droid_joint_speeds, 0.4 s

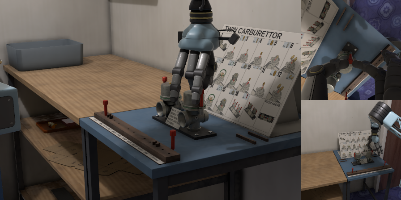R joints -42 57 -65 101 59 63 115, 738 2 935, 0 1 -100, -93 -37 0, 7, tips 0 -17 159, 30 97 175, 0 14 161, -30 97 175. Torso joints 510. Base. Camera -172 -953 1232, 59 77 -24, 79 -62 -3

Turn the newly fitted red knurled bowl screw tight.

[0.12, -0.19, 0.26, -0.01, -0.27, -0.18, -1.49, 0.92, 0.000, -0.005, -0.002, 0.000, 0.036, -0.019, 0.000, 0.006, 0.000, 0.000, 0.043, -0.025, -0.001, 0.000, 0.000, 0.000]
